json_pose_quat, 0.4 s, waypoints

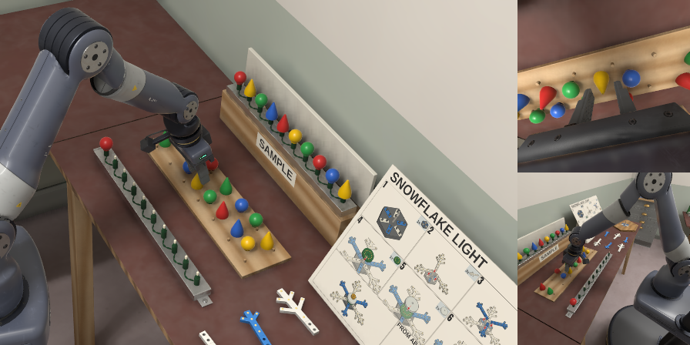R 539 238 851, 29 8 -95, -28 96 0, 36. Camera 72 -1093 2113, 31 68 -66, 94 -32 11
{"arm": {"position": [0.539, 0.238, 0.851], "rotation": [0.153, -0.138, 0.978, 0.021], "gripper": 0.036}}

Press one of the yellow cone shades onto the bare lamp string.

{"arm": {"position": [0.539, 0.237, 0.829]}}
